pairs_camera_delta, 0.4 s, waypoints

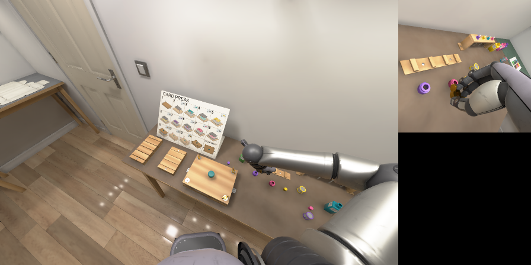R 282 173 607, -1 62 78, 100 -1 1, 5, tips 12 28 104, 20 49 105, 5 43 105, -8 36 47. Base. Head -5 49. Camera 1492, 0 -66 -75

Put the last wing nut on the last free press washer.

position x=-146 y=+5 z=-6 rotation rx=-0.3 ry=-14.3 rz=-15.5 grip=-5 thumb thumb_x=+3 thumb_y=+13 thumb_z=-4 index index_x=-2 index_y=-10 index_z=-4 middle middle_x=+0 middle_y=-4 middle_z=-2 ring ring_x=+0 ring_y=+0 ring_z=+0 | base forward=+0 left=+0 turn_left=+0.0
